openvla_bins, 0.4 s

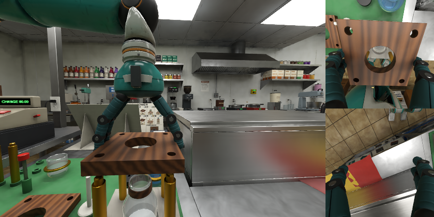R 391 -82 53, 0 100 6, -95 -2 33, 126, tips 0 -75 146, 12 74 147, -12 74 147. L -43 66 211, 0 100 7, 100 -1 5, 126, tips 0 76 145, 12 -73 146, -12 -72 146. Base. Head 19 4. Camera 282, 0 -100 -7

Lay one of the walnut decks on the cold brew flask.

128 128 128 128 128 128 255 128 128 128 128 128 128 128 128 128 128 132 127 128 128 128 235 128 128 128 128 128 128 128 128 128 128 128 128 128 128
